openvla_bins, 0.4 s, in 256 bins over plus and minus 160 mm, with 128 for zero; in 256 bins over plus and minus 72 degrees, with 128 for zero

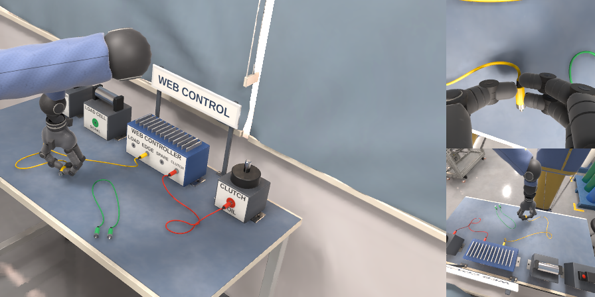R -519 68 1777, -5 77 64, 95 23 -19, 5, tips 0 -16 158, 15 7 161, -15 15 160. Camera 1925, 13 -84 -52

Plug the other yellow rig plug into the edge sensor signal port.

107 88 154 153 178 167 0 128 128 128 128 128 128 128 128 128
